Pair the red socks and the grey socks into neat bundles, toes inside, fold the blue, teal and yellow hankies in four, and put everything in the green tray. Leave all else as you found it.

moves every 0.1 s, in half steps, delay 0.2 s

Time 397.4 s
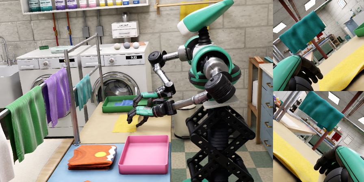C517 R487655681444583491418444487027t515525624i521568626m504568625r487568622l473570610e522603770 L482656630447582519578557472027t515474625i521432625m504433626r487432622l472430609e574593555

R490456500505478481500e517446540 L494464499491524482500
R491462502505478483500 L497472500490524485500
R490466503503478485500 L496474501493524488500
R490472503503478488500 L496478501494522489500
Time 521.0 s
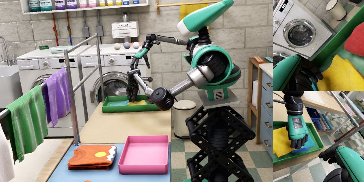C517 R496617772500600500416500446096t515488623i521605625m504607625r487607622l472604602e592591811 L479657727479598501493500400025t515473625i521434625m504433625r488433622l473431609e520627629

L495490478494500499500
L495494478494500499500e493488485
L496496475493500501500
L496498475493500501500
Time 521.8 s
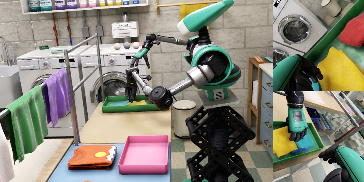C517 R496617772500600500416500446096t515488623i521605625m504607625r487607622l472604602e592591811 L477656718480598492493491401025t515473625i521434625m504433625r488433622l473431609e518624625

L498506478
L498508478
L501510482
L500510484
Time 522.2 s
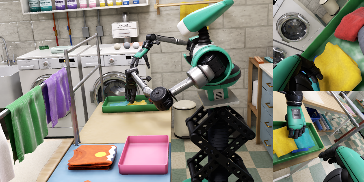C517 R496617772500600500416500446096t515488623i521605625m504607625r487607622l472604602e592591811 L477657714480598491493490401025t515473625i521434625m504433625r488433622l473431609e519625621

L498510488
L499510493
L501512494
L501512494
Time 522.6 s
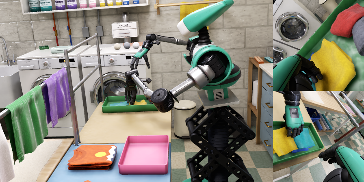C517 R496617772500600500416500446096t515488623i521605625m504607625r487607622l472604602e592591811 L477659711480598492493490401025t515473625i521434625m504433625r488433622l473431609e519626619

hold
hold
L500500500
hold
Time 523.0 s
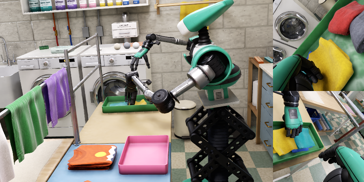C517 R496617772500600500416500446096t515488623i521605625m504607625r487607622l472604602e592591811 L477661710480598491493490401025t515473625i521434625m504433625r488433622l473431609e520626619

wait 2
L500492500t500505500i500494500m500495500r500494500l500494500
L501484502t500511500i500489500m500489500r500489500l500489500
L501472502t500515500i500485500m500485500r500487500l501487500
L501462502t500517500i500483500m500483500r500485500l500485500
L501450502t500518500i500483500m500483500r500483500l500486498
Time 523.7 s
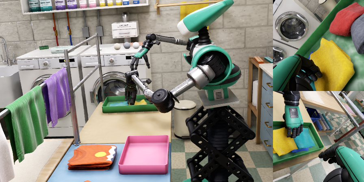C517 R496617772500600500416500446096t515488623i521605625m504607625r487607622l472604602e592591811 L477658711480598491493490401046t515483625i521423625m504422625r488423622l473420609e519625619

L502442499t500518499i500485500m500483500r500483499l500487496
L503440488502498499500t500517498i500487500m500483500r500483499l500487494
L501444476503496497500t500512498i500491500m500488500r500490500
L501450466503496497500i500493499r500493500l499493496
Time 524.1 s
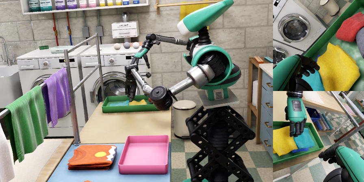C517 R496617772500600500416500446096t515488623i521605625m504607625r487607622l472604602e592591811 L477647710480598492493490401091t515506624i521401626m504400626r488401622l473403606e517622619

R502498499 L502456465503494497500
L502460460503494497500r500498500
L505462458505494496500
L505466452502492496500
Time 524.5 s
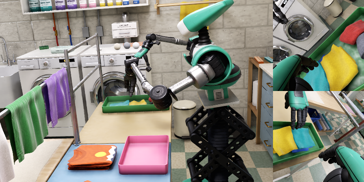C517 R496617772500600500416500446096t515488623i521605625m504607625r487607622l472604602e592591811 L478636702482598494498494400096t515513623i521394624m504394625r487393622l473399604e517619613

L506470449502492496500
L503472446500492497500
L505476445500492497500
L506476447502492496500
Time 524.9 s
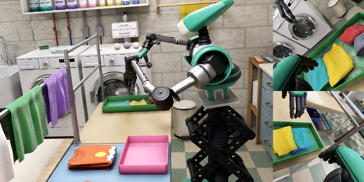C517 R496617772500600500416500446096t515488623i521605625m504607625r487607622l472604602e592591811 L479631693485599495502495400096t515513623i521394624m504394625r487393622l473399604e519619605

L507478445502492496500
L507480445502492499500
L506482447502492499500
L507482445503492497500
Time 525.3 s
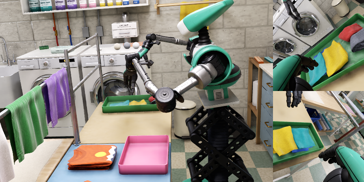C517 R496617772500600500416500446096t515488623i521605625m504607625r487607622l472604602e592591811 L480626681486599496508497400096t515513623i521394624m504394625r487393622l473399604e523618597

L509484444502490496500e522490454
L509486444502490496500
L509486444502490499500
L512488444502492499500
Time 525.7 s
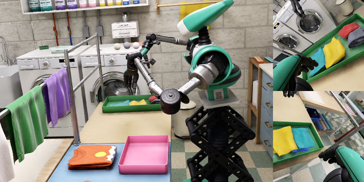C517 R496617772500600500416500446096t515488623i521605625m504607625r487607622l472604602e592591811 L482623670488599497515499401096t515513623i521394624m504394625r487393622l473399604e527617587

L510490446500492497500
L505494465500494497500
L503498488
hold
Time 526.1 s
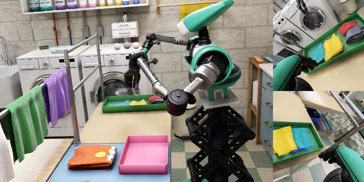C517 R496617772500600500416500446096t515488623i521605625m504607625r487607622l472604602e592591811 L484621660489599498520500402096t515513623i521394624m504394625r487393622l473399604e533616580

hold
L500500500
hold
hold
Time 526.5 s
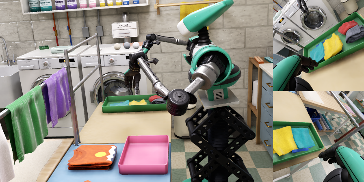C517 R496617772500600500416500446096t515488623i521605625m504607625r487607622l472604602e592591811 L484621660490599497521500402096t515513623i521394624m504394625r487393622l473399604e533616580

hold
L500502500
hold
hold
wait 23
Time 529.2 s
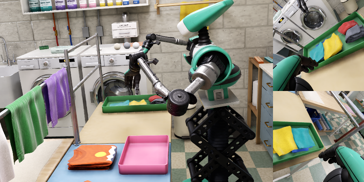C517 R496617772500600500416500446096t515488623i521605625m504607625r487607622l472604602e592591811 L484621660490599497521499402096t515513623i521394624m504394625r487393622l473397603e534616580

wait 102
R498500501 L498498501
R493504498501494502500 L493500511500496500500
R485508494501488502500 L486504521499490498500
R478510492503484503500 L481506531497486500500
R474512490503482503500 L478506536497484500500
R473514488503482503500 L476508540497484500500
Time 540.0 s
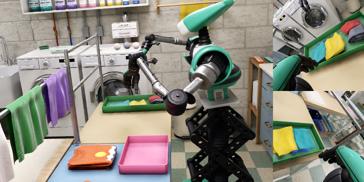C517 R492619771499600501421500438096t515488623i521605625m504607625r487607622l472604602e589590811 L481622664491599495528498404096t515513623i521394624m504394625r487393622l473397603e531616583

R473516488503480503500 L475510543496482498500
R472518487504478505500 L474512547494480499500
R469520487504478505500 L473514550494480499500
R467524488502476506500 L473516553496480498500
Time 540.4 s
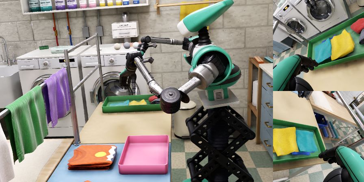C517 R487622769497600503430500429096t515488623i521605625m504607625r487607622l472604602e582588811 L477624672493599491539495408096t515513623i521394624m504394625r487393622l473397603e524616591

R467526488502476506500 L473516553496478498500
R466526486502476506500 L474518554496476498500
R467528485502476506500e459488494 L475520556496476498500
R466530486502476506500e458488493 L477522557496478498500
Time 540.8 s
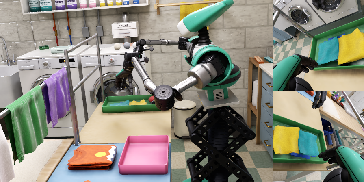C517 R480627766493600504443499418096t515488623i521605625m504607625r487607622l472604602e574586810 L471628683497599487552491415096t515513623i521394624m504394625r487393622l473397603e519615602

R466532486502476506500e460490491 L477522557494478499500
R469534487502476506500 L479524558495476497500
R469532487501476507500 L478522559495476497500
R466534486499476508500 L480524562495476497500
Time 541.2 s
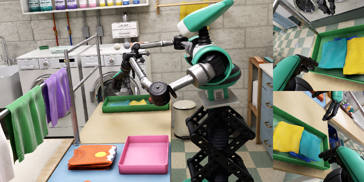C517 R473634763488599504459499409096t515488623i521605625m504607625r487607622l472604602e565585808 L466633694502598483565486426096t515513623i521394624m504394625r487393622l473397603e514614614

R465536485500476510500 L483526562495476497500
R467538485502476509500 L485528561496476495500
R470540485501478507500 L485528561496476495500
R476540489499482506500 L487530554497478497500
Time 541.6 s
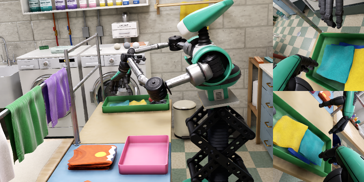C517 R466641760482598502476497403096t515488623i521605625m504607625r487607622l472604602e557586805 L462638707509598480577480439096t515513623i521394624m504394625r487393622l473397603e512611629

R481540492499486506500 L490532549497482497500e503482554
R489538496 L492532537497486497500e501476540
R494536499501496502500 L494532528497488497500e501476530
R497536500 L495534519499490498500e501484520
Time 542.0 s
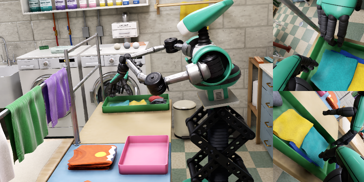C517 R461650758479598499486496401096t515488623i521605625m504607625r487607622l472604602e551588802 L460645717515597479583476450096t515513623i521394624m504394625r487393622l473397603e513608641

R497534500500498500500 L496536514499494498500e501488514
R499532498 L498536510500496497500e500490510
R499526498 L499532506500496497500e499492506
R502516499 L500520503e500496503
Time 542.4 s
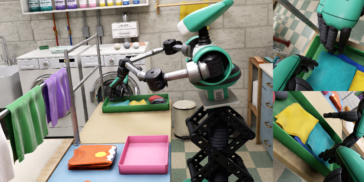C517 R460657758479598499487496401096t515488623i521605625m504607625r487607622l472604602e549590801 L459652720518596478585474455096t515513623i521394624m504394625r487393622l473397603e513605645

Le500498500
R501498502
hold
hold
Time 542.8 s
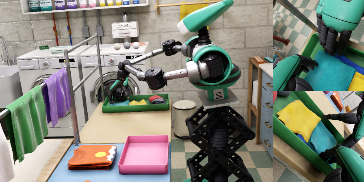C517 R460659758479598499487496401096t515488623i521605625m504607625r487607622l472604602e548591801 L459655720519596479586474456096t515513623i521394624m504394625r487393622l473397603e513604646

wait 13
R502502499 L500502500
R502506496 L500506500e499496498
R502508496 L501510502e499492498
R503510497 L500512500e497492497
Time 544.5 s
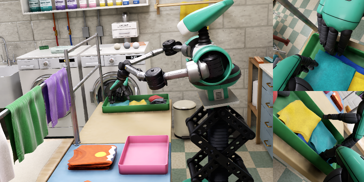C517 R461660757479598499487496401096t515488623i521605625m504607625r487607622l472604602e549591801 L459655720519596479586474456096t515513623i521394624m504394625r487393622l473397603e513604646

R502510499 L500512500e499494498
R502510499 L500512497e499496498
R502508499 L500510500e499494498
R502508499 L500510500e499494498
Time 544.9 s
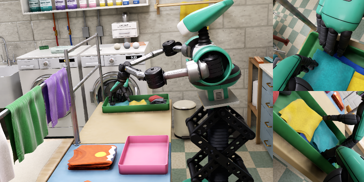C517 R461662757479598499487496401096t515488623i521605625m504607625r487607622l472604602e548592800 L459658721518596479586474456096t515513623i521394624m504394625r487393622l473397603e513603645

hold
hold
hold
hold
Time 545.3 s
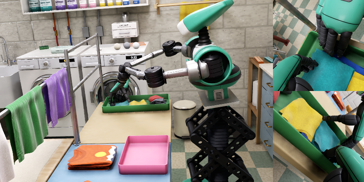C517 R461663757479598499487496401096t515488623i521605625m504607625r487607622l472604602e548593800 L459659721518596479586474456096t515513623i521394624m504394625r487393622l473397603e512602645

hold
Ri501502499
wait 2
Lm500499500
Ri501504499
hold
Ri501504498
Lm501498500
Ri500503499
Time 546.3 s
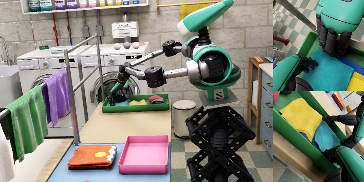C517 R461663757479598499487496401096t515488623i521605624m504607625r487607622l472604602e548593800 L459659721518596479586474456096t515513623i521394624m504394625r487393622l473397603e512602645

hold
hold
hold
Ri500499500
Ri500498501
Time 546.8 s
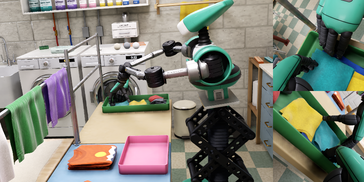C517 R461663757479598499487496401096t515488623i521608623m504607625r487607622l472604602e548593800 L459659721518596479586474456096t515513623i521394624m504394625r487393622l473397603e512602645

hold
Ri500498501
hold
hold
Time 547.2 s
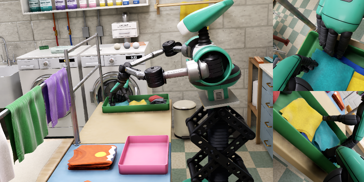C517 R461663757479598499487496401096t515488623i521606624m504607625r487607622l472604602e548593800 L459659721518596479586474456096t515513623i521394624m504394625r487393622l473397603e512602645

R500502500i500498501 L502504499
R498504501 L502506499
hold
Ri499498501 Lm500498500
hold
R496502501
R493502501 L500506500499500498500
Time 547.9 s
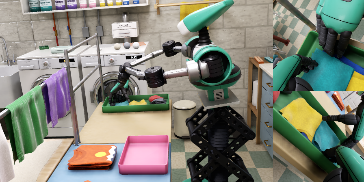C517 R461663757479598499488496401096t515488623i521606624m504607625r487607622l472604602e548593800 L459659721518596479586475456096t515513623i521394624m504394625r487393622l473397603e512602645

R491502502
R491502502
R490502500 Lm501498500
R490504500i500501500 L499504498
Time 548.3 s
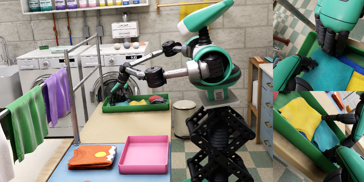C517 R460663757479598499488496401096t515488623i521605625m504607625r487607622l472604602e547593800 L459659721517596479586475456096t515513623i521394624m504394625r487393622l473397603e512602645

R491504502
R493502501
R493502501
hold
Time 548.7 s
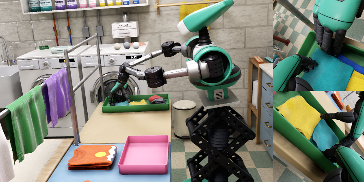C517 R458663757479598499488496401096t515488623i521606624m504607625r487607622l472604602e546593799 L459659721517596479586475456096t515513623i521394624m504394625r487393622l473397603e512602645

R497502500
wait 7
Ri500499500
hold
hold
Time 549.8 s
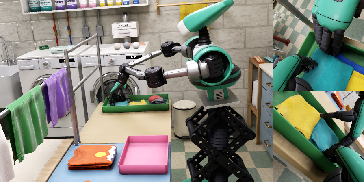C517 R458663757479598499488496401096t515488623i521606624m504607625r487607622l472604602e545593799 L459659721517596479586475456096t515513623i521394624m504394625r487393622l473397603e512602645

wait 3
Ri500497501
Ri500496501
Ri500495501
Ri500494502
Ri500493502
Ri500492502
Ri500492502
Ri500492502
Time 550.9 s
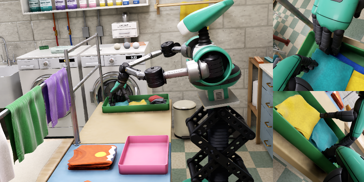C517 R458663757479598499487496401096t515488623i521601625m504607625r487607622l472604602e545593799 L459659721517596479586475456096t515513623i521394624m504393625r487393622l473397603e512602645

Ri500492502 Lm500499500
hold
Ri500492502
hold
Ri500492502
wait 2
Lm500499501
Ri500494501
Lm499500501
Ri500495501
Ri500496501
hold
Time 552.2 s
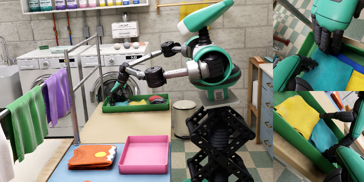C517 R458663757479598498487496401096t515488623i521599626m504607625r487607622l472604602e546593799 L459659721517596479586475456096t515513623i521394624m504393626r487393622l473397603e512602645

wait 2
Ri500496501
Lm500500499
hold
Ri500497500 Lm501500500
hold
Ri500497500
hold
Ri500496501
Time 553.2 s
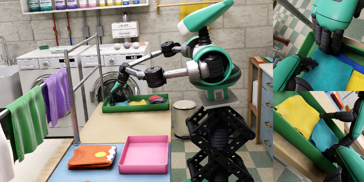C517 R458663757479598498487496401096t515488623i521600625m504607625r487607622l472604602e546593799 L459659721517596479586475456096t515513623i521394624m504393625r487393622l473397603e512602645

Ri500495501
Ri500494502
Ri500493502
Ri500492502 Li500501500
Lm500501501
hold
Li500499500m499501501
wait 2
R497504503
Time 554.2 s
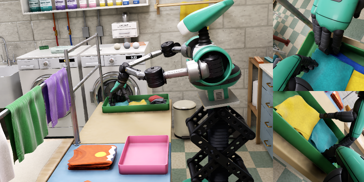C517 R458663757479598498488496401096t515488623i521599626m504607625r487607622l472604602e546593799 L459659721517596479586475456096t515513623i521394624m504393625r487393622l473397603e512602645

R495504504
R493504503i500494501
R491504502
R490506500
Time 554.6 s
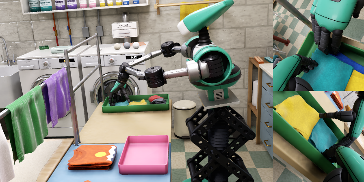C517 R457663757479598498488496401096t515488623i521598626m504607625r487607622l472604602e545593798 L459659721517596479586475456096t515513623i521394624m504393625r487393622l473397603e512602645

R490506500
R488506502
R488506502e489494493 Lm500502500
R488506502i498497501
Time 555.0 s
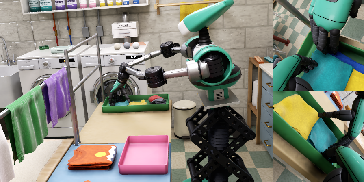C517 R456663756479598498488495401096t515488623i522596626m504607625r487607622l472604602e544594797 L459659721517596479586475456096t515513623i521394624m504393625r487393622l473397603e512602645

R487506503
R488506502i497497500
R490506500i497498500
hold
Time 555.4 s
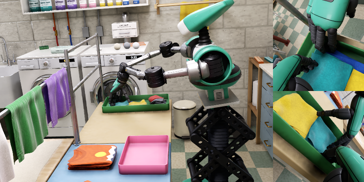C517 R455663756479598498488495401096t515488623i522596627m504607625r487607622l472604602e542593796 L459659721517596479586475456096t515513623i521394624m504393625r487393622l473397603e512602645

Ri498499500
Ri498499500 Lm501502501
Ri498500500 Li500501500
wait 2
Ri499500500 Li500499500m500503501
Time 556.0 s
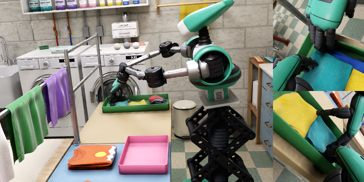C517 R454663756479598498488495401096t515488623i520597626m504607625r487607622l472604602e542593796 L459659721517596479586475456096t515513623i521395624m504393625r487393622l473397603e512602645

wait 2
Ri500501500
R496502501
R497498503i500501499
R498492504i500501499
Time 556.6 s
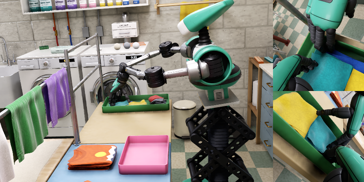C517 R454663757479598498488496401096t515488623i520597627m504607625r487607622l472604602e542593796 L459659721517596479586475456096t515513623i521394624m504393625r487393622l473397603e512602645

R499484506i500501499 L502502499m501503501
R501474504i500505499 L502496499
R503462503i501507499 L502488499
R504452502i501506499 L503474497
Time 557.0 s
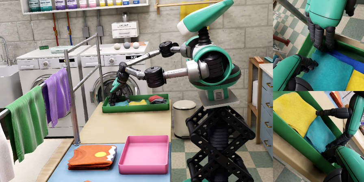C517 R454661757479598499488496401096t515488623i520598625m504607625r487607622l472604602e543592797 L459659721517596479586475456096t515513623i521394624m504394626r487393622l473397603e512602645

R505442503 L502458496m500499499
R508444504 L504452492500502500500m499498499
R511456507500504497500 L506456488501504502500m499498499e491472479
R513468507500508497500 L506458482503506503500
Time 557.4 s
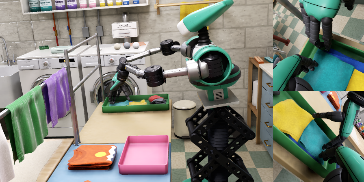C517 R455651758479598499487496401096t515488623i521606624m504607625r487607622l472604602e545589799 L459653720518596479586474456096t515513623i521394624m505396626r487393622l473397603e511599644

R515468509500510497500e516480510 L507454477501506504500m500499500
R519466511501510494500 L509452473503508503500
R520460512501512494500 L511452468503508503500
R524464514501514494500 L514458463503510503500
